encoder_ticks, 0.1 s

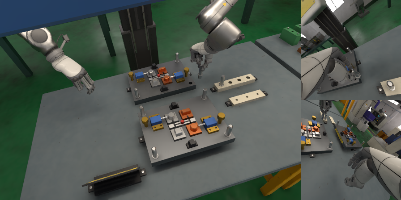R joints 63 89 -114 122 -4 -12 80, 473 -336 155, 0 0 -100, 77 63 0, 40, tips 14 23 134, 26 79 135, 7 79 135, -11 43 71. L joints 78 45 -97 98 122 -73 -113, 499 165 126, -1 0 -100, 98 22 -1, 3, tips 16 -36 134, 18 -61 135, 7 -48 68, -11 -46 60. Torso joints 872. Base. Camera 1077 -161 643, -67 9 -74, 26 96 -11
2768,3060,750,3440,2005,1913,2958,40,14,23,134,26,79,135,7,79,135,-11,43,71,2930,2558,941,3158,3439,1219,763,3,16,-36,134,18,-61,135,7,-48,68,-11,-46,60,872,0,0,2048

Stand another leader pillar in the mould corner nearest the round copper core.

2779,3063,742,3445,2010,1913,2955,40,14,22,133,26,79,135,7,79,135,-11,43,72,2932,2521,934,3157,3439,1247,787,0,20,-68,120,23,-30,119,7,-48,68,-11,-45,61,869,0,0,2048
